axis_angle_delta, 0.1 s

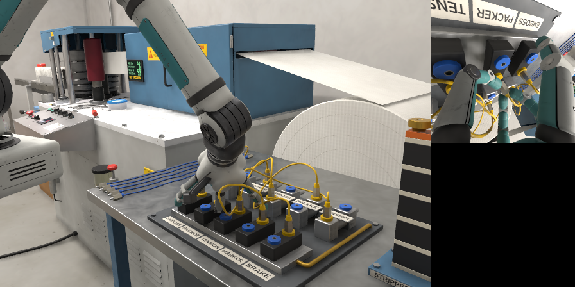R 366 -361 872, 52 37 -77, 69 34 63, 21, tips 0 -18 131, 89 -29 145, 11 15 132, -11 15 133, -98 -32 142. Base. Camera -289 -756 1189, 82 50 -26, 51 -86 -3

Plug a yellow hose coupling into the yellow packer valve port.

position: -0.2 -0.1 -0.3; rotation: -0.31 0.53 -0.79 0.1; gripper: 0.6; thumb: 0.0 0.3 -0.1; index: 0.0 0.0 0.0; middle: -0.8 -0.2 -0.4; ring: 0.7 -0.1 -0.3; little: -0.2 -0.1 -0.2
base: 0.0 0.0 0.0
